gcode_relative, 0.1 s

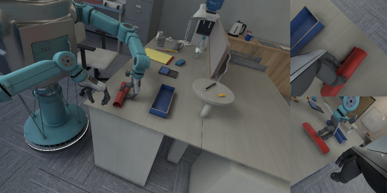R 517 -82 88, -1 0 -100, 85 53 -1, 30, tips 15 24 125, 21 70 126, 4 70 125. L 542 107 28, -72 -13 -68, -67 -12 73, 27, tips 16 -23 125, 21 -65 126, 4 -64 125. Base. Camera 879 -477 561, -26 74 -62, 88 45 16

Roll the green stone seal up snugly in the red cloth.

T1 G91 G1 X0.0 Y0.0 Z0.0 A0.0 B0.0 C0.0 S30.6
T2 G91 G1 X0.6 Y0.0 Z0.4 A0.3 B-1.0 C0.0 S11.6
T2 M100 (thumb) -0.2 2.6 0.7
T2 M100 (index) 0.0 -1.9 0.5
T2 M100 (middle) -0.1 -1.4 0.1
